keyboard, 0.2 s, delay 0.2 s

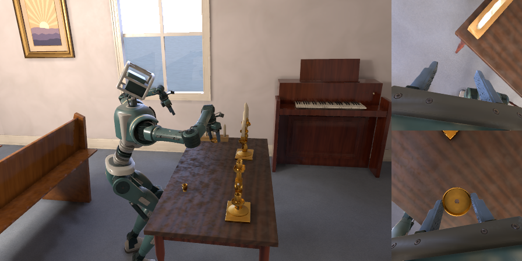R 98 715 1799, 18 97 17, 72 -1 -69, 54. L -210 694 2348, 39 91 14, 34 -1 -94, 73. Base. Camera 930, -1 34 94, 100 3 0

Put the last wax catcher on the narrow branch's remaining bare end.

R> d8 r11 s23 q2 x10
